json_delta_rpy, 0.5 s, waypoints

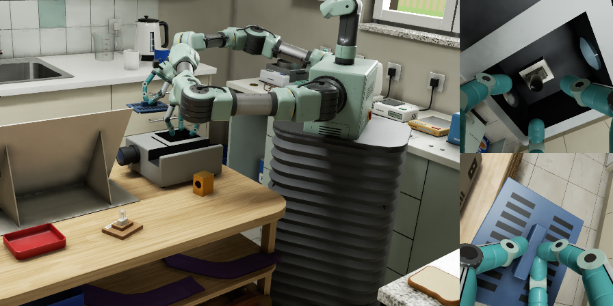R 660 124 172, 35 45 -82, 79 -62 0, 7, tips 0 -18 145, 6 5 144, -6 6 143. L 487 218 120, 0 0 -100, 50 86 0, 55, tips 0 35 147, 31 -18 146, -31 -18 146. Base. Camera -274 1824 703, 32 -88 -35, -93 -36 6

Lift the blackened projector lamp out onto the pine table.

{"right": {"position": {"x": 0.2, "y": -0.3, "z": 0.0}, "grip": 0.15, "thumb": {"thumb_x": 0.0, "thumb_y": 34.0, "thumb_z": -24.0}, "index": {"index_x": -12.5, "index_y": -25.0, "index_z": -16.5}, "middle": {"middle_x": 10.4, "middle_y": -23.9, "middle_z": -14.3}}, "left": {"position": {"x": 0.0, "y": -0.2, "z": -25.4}, "rotation": {"roll": -0.1, "pitch": 0.0, "yaw": -0.5}, "grip": 0.28, "thumb": {"thumb_x": 0.0, "thumb_y": -9.0, "thumb_z": 0.0}, "index": {"index_x": -6.7, "index_y": 4.0, "index_z": 0.0}, "middle": {"middle_x": 6.7, "middle_y": 3.5, "middle_z": 0.0}}, "base": {"forward": 0.1, "left": 0.1, "turn_left": 0.0}}
